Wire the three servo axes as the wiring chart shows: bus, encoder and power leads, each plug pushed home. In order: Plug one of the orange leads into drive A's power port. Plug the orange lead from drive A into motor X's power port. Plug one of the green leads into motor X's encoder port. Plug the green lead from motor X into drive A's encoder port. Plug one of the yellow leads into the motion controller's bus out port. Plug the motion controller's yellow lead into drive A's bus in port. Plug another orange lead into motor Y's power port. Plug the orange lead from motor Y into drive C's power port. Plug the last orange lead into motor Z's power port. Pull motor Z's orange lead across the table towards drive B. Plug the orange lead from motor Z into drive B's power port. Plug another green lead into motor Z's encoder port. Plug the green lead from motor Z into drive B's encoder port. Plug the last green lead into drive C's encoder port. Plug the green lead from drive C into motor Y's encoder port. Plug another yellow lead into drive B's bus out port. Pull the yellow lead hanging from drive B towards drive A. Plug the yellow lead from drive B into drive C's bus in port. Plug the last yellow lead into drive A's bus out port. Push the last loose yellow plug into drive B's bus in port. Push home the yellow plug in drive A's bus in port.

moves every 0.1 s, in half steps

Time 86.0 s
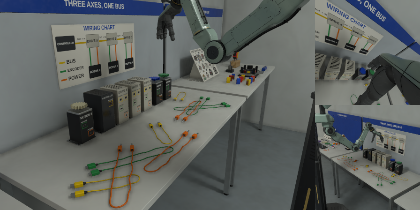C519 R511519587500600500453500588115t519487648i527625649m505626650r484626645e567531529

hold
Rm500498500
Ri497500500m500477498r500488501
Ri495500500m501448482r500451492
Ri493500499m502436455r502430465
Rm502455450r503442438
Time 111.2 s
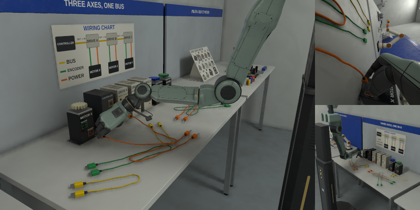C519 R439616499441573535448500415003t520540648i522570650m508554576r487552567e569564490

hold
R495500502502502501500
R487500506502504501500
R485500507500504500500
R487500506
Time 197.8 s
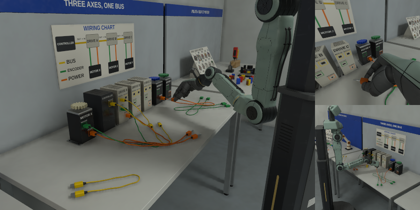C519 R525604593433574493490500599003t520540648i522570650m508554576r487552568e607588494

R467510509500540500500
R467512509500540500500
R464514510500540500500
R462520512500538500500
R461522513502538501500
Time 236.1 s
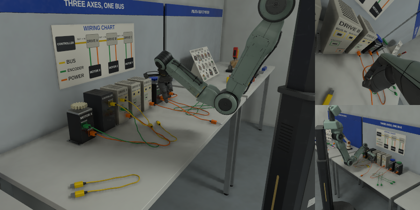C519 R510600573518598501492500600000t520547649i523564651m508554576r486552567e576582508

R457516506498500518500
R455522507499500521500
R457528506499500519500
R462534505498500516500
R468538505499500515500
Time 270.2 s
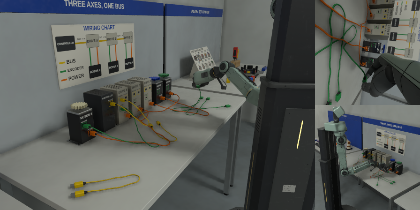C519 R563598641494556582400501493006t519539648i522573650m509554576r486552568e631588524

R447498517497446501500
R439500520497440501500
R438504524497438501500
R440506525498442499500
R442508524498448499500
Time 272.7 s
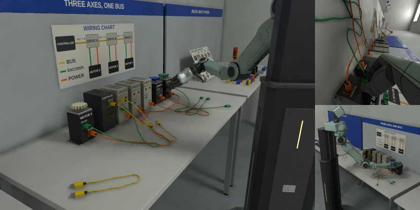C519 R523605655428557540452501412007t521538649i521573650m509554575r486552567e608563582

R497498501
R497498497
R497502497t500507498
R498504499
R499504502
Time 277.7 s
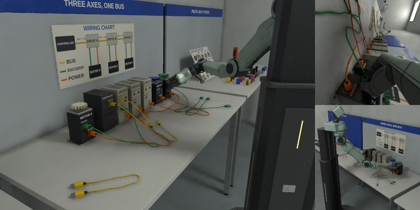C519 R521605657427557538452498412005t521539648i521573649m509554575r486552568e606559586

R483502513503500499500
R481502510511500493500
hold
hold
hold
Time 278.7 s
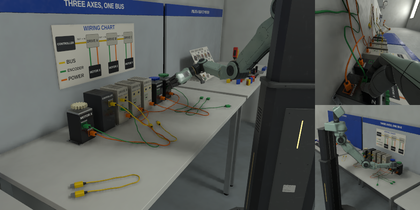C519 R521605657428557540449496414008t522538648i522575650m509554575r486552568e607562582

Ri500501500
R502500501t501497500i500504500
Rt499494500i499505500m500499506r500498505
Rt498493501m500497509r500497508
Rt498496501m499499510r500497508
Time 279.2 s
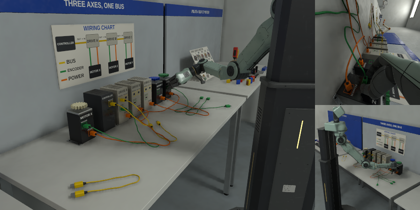C519 R521605657429557540449496414015t522532648i521580649m509553581r487550572e608562582

R508496495t498498501i499501501m499500507r500499506
R519490490501502503500r500499504
R526486482503508503500m500500503
R526482469504512501500
R525482462504516501500r500500501
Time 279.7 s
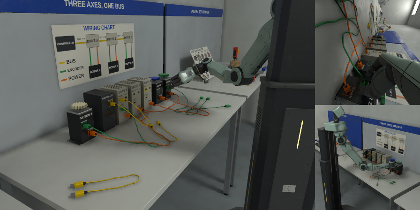C519 R526602653430556545444497417018t520530649i520582651m508552589r487548579e612570574

R522484457504522501500
R521486454504526499500
R521486454504528499500
R524488453504534501500
R527492450503542499500
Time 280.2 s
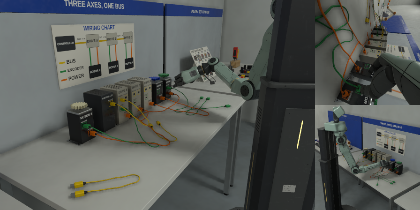C519 R533598641445554564424500435018t520530649i520582651m508552589r487548580e620582550

R531494450503546499500
R534494455503546499500
R535498464501544498500
R534500470499544497500
R537502475498544499500
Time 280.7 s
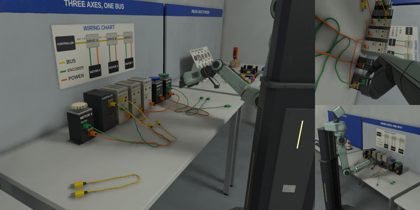C519 R544597630479555581404503473018t520530649i520582651m508552589r487548580e629588527

R539504480498544499500
R538506482498544499500
R540506485498544499500
R545508489496546499500
R548510492496546499500
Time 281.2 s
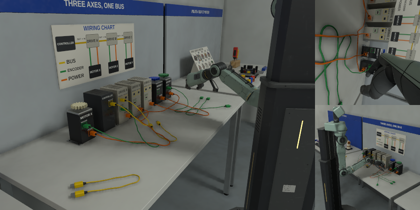C519 R557598626514557581401503516018t520530649i520582651m508552589r487548580e635588518

R553510496497548501500
R562514499497556501500
R568518501496560501500
R575522504497562501500
R580526508499564502500
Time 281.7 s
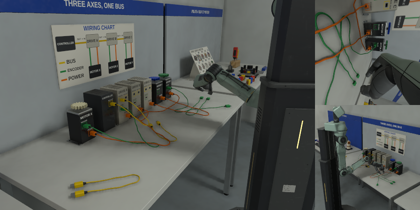C519 R577602625551560561422501563018t520530649i520582651m508552589r487548580e635588518

R577528511500562500500
R572528512501556498500
R564528511501548496500
R555528512501542496500
R546528508499534496500
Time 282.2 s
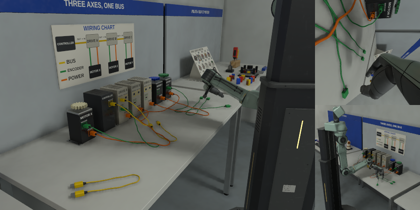C519 R597610626574559531462500592018t520530649i520582651m508552589r487548580e629588523

R536526507500528494500
R526526505500520494500
R516524504499512496500
R508514501
hold
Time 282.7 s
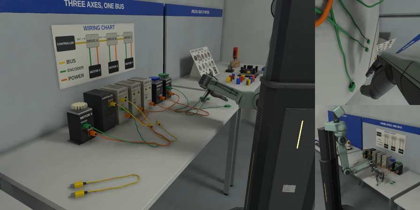C519 R603615627581556518478500597018t520530649i520582651m508552589r487548580e626588526

hold
R508502490
R515506482
R516516478
R516526478502502501500
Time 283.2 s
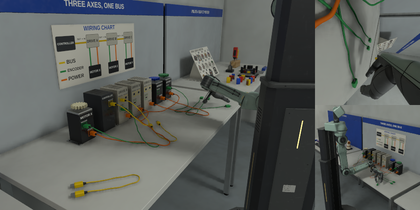C519 R606616624581556518477501597018t520530649i520582651m508552589r487548580e630588523

R512532485
R505532493
R501526498
R500518500
hold
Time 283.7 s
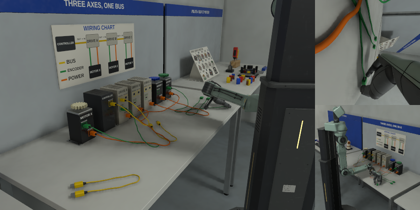C519 R608625621581556518478500598018t520530649i520582651m508552589r487548580e631588521

hold
hold
Rt500504500i501494500
Rt500506500i501493500
Ri501493500
Rt500505500i501492500
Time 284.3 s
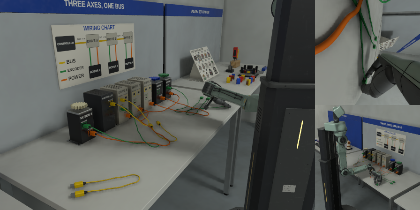C519 R608625621581556518478500598010t519535649i521576651m508552589r487548580e631588521

Rt500505500i501492500m500500501
Rt500505500i501491499
Rt500506498i501491497m500500499r500500499
Rt501513496i502485495m500500496r500500497
Rt502519493i503480492r500500496
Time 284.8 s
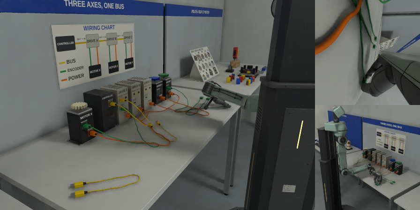C519 R608625621581556518478500598006t519537649i521572651m508552588r487548578e631588521

Ri503481493m500500496r500500496
Rt502519494i503479493m500500496r500500497
Rm500500496r500500497
Rm500500496r500501497
hold
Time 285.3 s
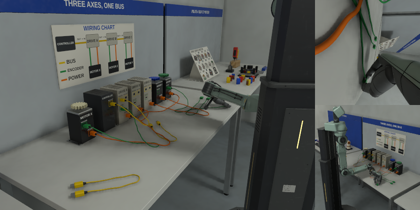C519 R608625621581556518478500598005t519538648i521572651m508552582r487548573e631588521

Rm500500496r500501497
hold
Rt503519495m500500497r500501497
Rm500501498
R498496499497498501500
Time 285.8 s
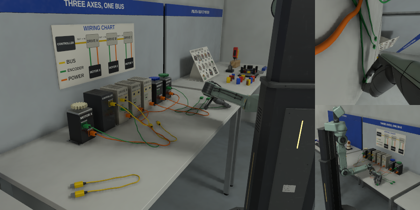C519 R608625621581556518478500598006t519538649i521572651m508553577r486550569e631588521

R493484495497496501500m500501499r500502499
R483468489500492500500t502514496i502485495m500501499r500502499
R469460480500484500500t502509498i502490497
R452456469500472500500t502510498
R432454458499462502500t502512497i502488496
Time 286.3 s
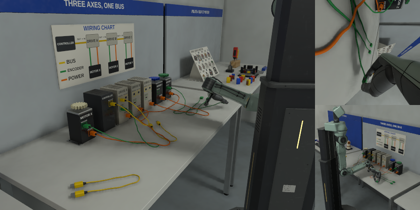C519 R600616617577557529465500594007t520537649i521572651m508555576r486552568e635588518

R418454451497456501500t502514496i502486495
R407458445498448499500t502516495i502485495
R401464445497444501500t502518494i502483494
R400468442497442501500t502519494i503481493
R397472443497440501500t502520494i503480493
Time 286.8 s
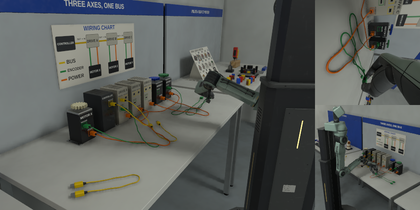C519 R576606605557558558428501569007t520537649i521571651m508555576r486552568e643588515

R395476444497438501500
R396480447499438502500t503519494
R396484447499436502500
R397488450499436502500
R396490453499436502500
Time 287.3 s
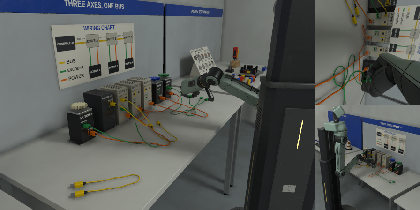C519 R542600589510558581401502511006t519537649i521571651m508555576r486552568e644587516

R399492457499438502500
R407496464499442502500
R412500468497446501500
R412500472499448502500
R413502475499448504500
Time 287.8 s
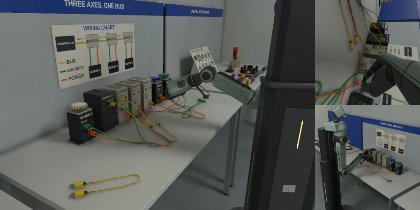C519 R514599579468558575409502459006t519537649i521571651m508555576r486552568e634588519

R411506476499448504500
R409510480499448502500
R414512485499452502500
R421512490499458502500
R431514496497466501500
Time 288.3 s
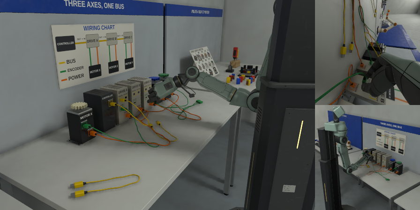C519 R489601572437557553436502423006t519537649i521571651m508555576r486552568e616586529

R444514501497474501500
R457514506499482502500
R471512509
R483508506498496499500t503517495i503483494
Rt503515496i503484495
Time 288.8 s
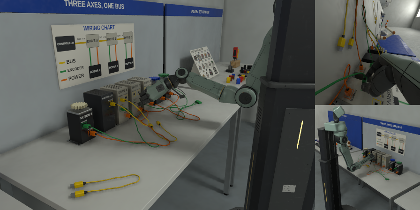C519 R478605573430557543448501414007t519537649i521571651m508555576r486552568e606583535

R499502502t502510498i501490497
Ri501490497
hold
hold
R496498505497502503500
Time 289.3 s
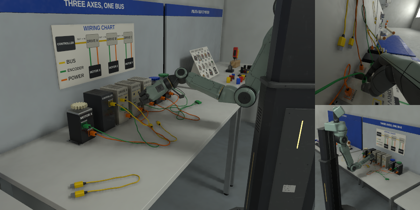C519 R478605573430557543448500414007t520537649i521572651m508555576r486552568e605583535

R491496507492502504500
R488496509
R486498508497500501500
R489500507
R492500504
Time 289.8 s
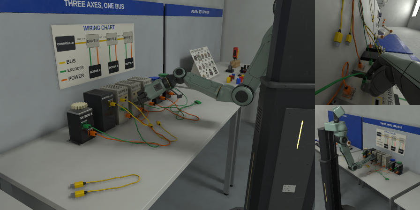C519 R475605575429557541448496415007t520537649i521572651m508555576r486552568e603582537

R497498503
R499498504
R497498501
R495498496
R497502497
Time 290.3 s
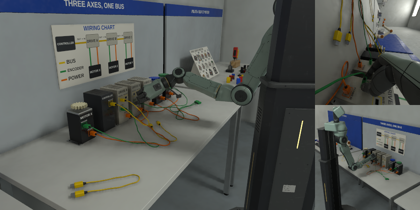C519 R474604575429557541448496415007t520536649i521572651m508555576r486552568e602582537

R500504500
R501502503
R501500504
R498500506
R494498504t502512497
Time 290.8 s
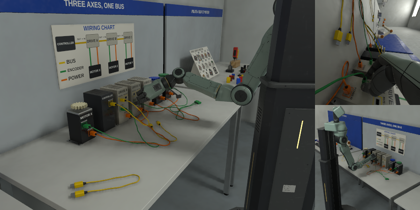C519 R474605576429557541448496415007t520537649i521572651m508555576r486552568e602582538

R495498502500502500500t502514496i502488496
Rt501516496i502486496
Rt502517495i503484495
Rt502519494i503482494
Rt502523492i504477491
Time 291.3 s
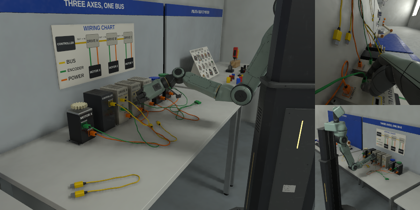C519 R474604576429557541447496415006t520538649i522572651m508555576r486552568e602582538

R495500502t503530489i505469487r500499500
R494500504t503531488i505468486
R491500507500498500500
R490502509500496500500
R488502510505494498500
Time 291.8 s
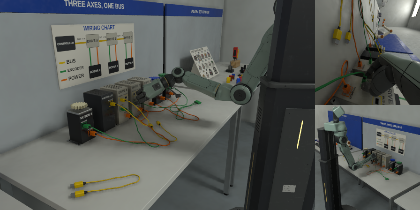C519 R474604576429557540449496414005t521539648i524572651m508555576r486551568e601581539

R483504511508494496500
R482502515497496501500
R480502518486498508500
R479504516497500503500
R481504510510500495500
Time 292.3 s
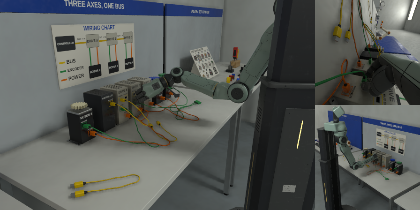C519 R472604577427558536452494413005t522539648i524572651m508555576r486551568e599580541

hold
R483504511504500499500
hold
hold
R491504507499504502500t500515495i501482494
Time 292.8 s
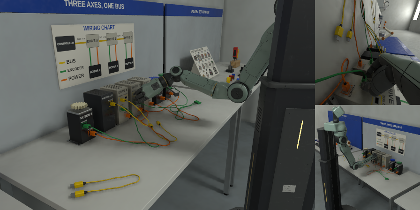C519 R472604577428558539452498413005t523539648i524572651m508555576r486551568e598580541

R497502501497508503500t500499500i500499500
R500502500497508503500i500501500
R505502498
R505502498500502500500t501500500
R503502499500502500500i500500499
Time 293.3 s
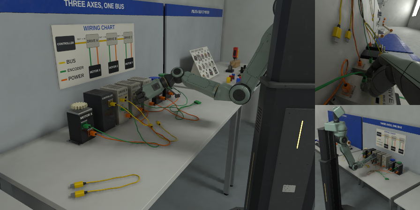C519 R473604577429557541448496415009t522537648i524575652m508555576r486551568e600581539

Rt501495500i500504499m500500501r500500501
Rt498491500i498509499m500499506r500498506
Ri496509499m500499507r500499506
Rt497497500i496504499m500500507r500499507
Rt498501500i498500500m500500507r500499506
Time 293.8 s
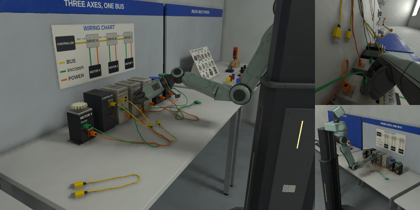C519 R473605577429557541447496415021t520529649i520584650m508554584r487550575e601581538

R510496497i499498500m500500503r500499505
R524488494502502501500m500500503r500499503
R536482488506510500500m500500502
R544476484510518502500
R547478487511526500500m500499502
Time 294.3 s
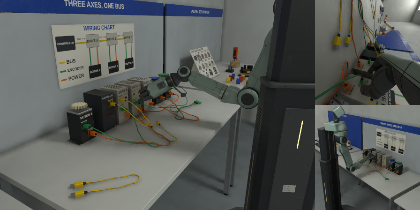C519 R482600575434555551439500421018t520530649i520582650m508553588r487548579e608584533

R546484498510534495500
R543490505510540495500
R545494517507542494500
R551496525503546492500
R554498533501548492500
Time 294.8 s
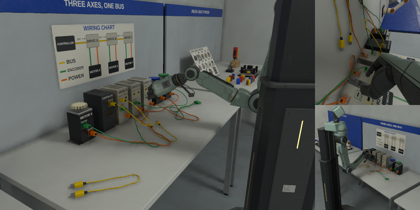C519 R497598580463555575413509451018t520530649i520582650m508552589r487548579e618587525

R563502549496556492500
R572506565494564493500
R579510576491566495500
R583512582489564496500
R582516585487562500500
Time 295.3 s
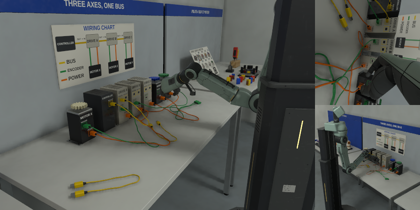C519 R517600597507561579401511500018t520530649i520582650m508552589r487548579e619587525

R581518587489560502500
R580520589490558505500
R580520591491556507500
R577522588495552509500
R573522584497548508500
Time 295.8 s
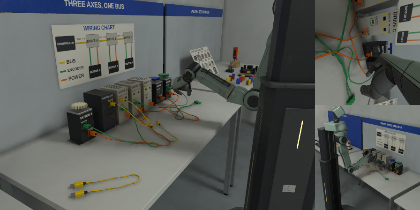C519 R543606622542571557416506554018t520530649i520582650m508552589r487548579e615586531

R564522577497542508500
R554522567500534506500
R546522555502528505500
R536522547503524503500
R526524535503516503500
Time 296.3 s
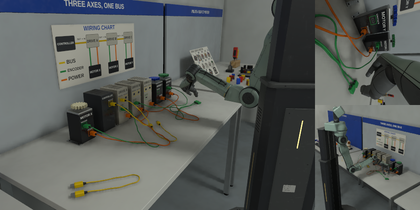C519 R556612637552573544434502575018t520530649i520582650m508552589r487548579e613585537

R516524521504510501500
R507516509
hold
R500502500500500500500
hold
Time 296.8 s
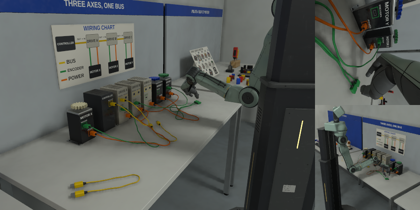C519 R559615640554573543438500578018t520530649i520582650m508552589r487548579e613585537

R500500500
R501496496492500499500
R504494489482500496500
R506494483474500495500
R508494479466502494500
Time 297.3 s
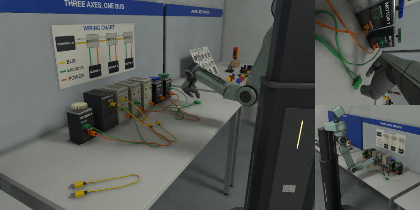C519 R560614636556577531438514577018t520530649i520582650m508552589r487548579e611584540

R507496481467504492500
R507502481469504493500
R506508483472504494500
R503512486478502496500
R502520490484502496500
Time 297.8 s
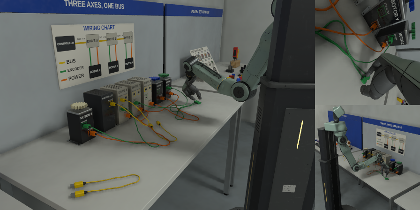C519 R561616631561579510441536572018t520530649i520582650m508552589r487548579e606580547

R502526494491502497500
R501526498
R500520500
R503510499
hold
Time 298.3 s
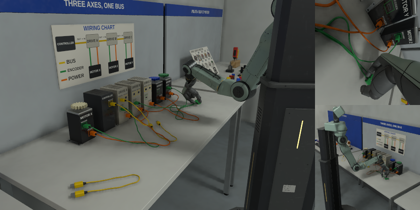C519 R562621630562578508442539572018t520530649i520582650m508552589r487548579e605580548

hold
hold
R506502496
R514500490498500499500
R522500487
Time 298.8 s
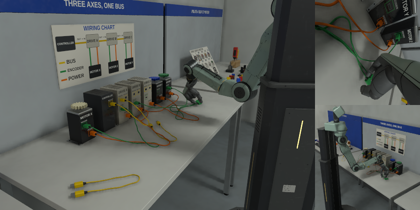C519 R564621629562578507442539571018t520530649i520582650m508552589r487548579e607581547

R525502484
R520502486
R514502490
R508502495
R503500499
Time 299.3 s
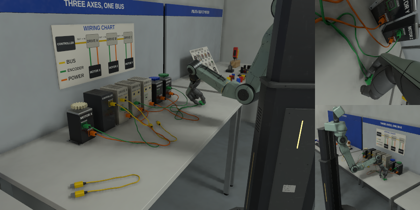C519 R567621626562578507442539571018t520530649i520582650m508552589r487548579e610583543

R499490502504500501500
R497478508508500503500
R493476514518498504500
R489480519528496506500
R487484523531496507500
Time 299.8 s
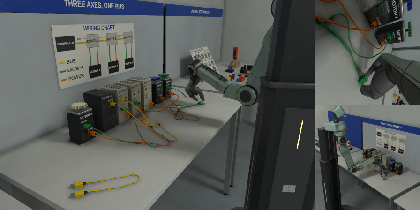C519 R566616630558579521439525576018t520530649i520582650m508552589r487548579e612584541

R486490527533496508500
R489496524531498507500
R491500520526498505500
R492500516520498503500
R494500511516498504500
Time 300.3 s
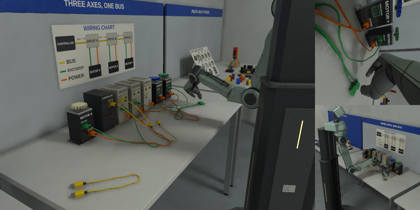C519 R563615636554574539437504578018t520530649i520582650m508552589r487548579e615585536

R496502505510500502500
hold
hold
hold
R503496492490502498500
